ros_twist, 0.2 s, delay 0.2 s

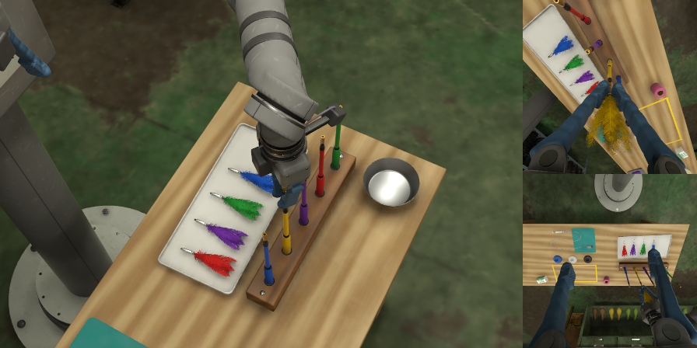R 327 -94 545, 0 0 -100, -18 98 0, 124. L 624 92 265, 0 0 -100, 80 -60 0, 5. Camera 900 -373 1292, -28 41 -87, 87 50 -5

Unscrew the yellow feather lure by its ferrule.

right_twist: {linear: {x: 0.000, y: 0.000, z: 0.000}, angular: {x: 0.00, y: 0.00, z: 0.00}}
right_gripper: {position: 0.124}
left_twist: {linear: {x: 0.004, y: 0.003, z: 0.000}, angular: {x: 0.01, y: 0.00, z: 2.09}}
left_gripper: {position: 0.000}
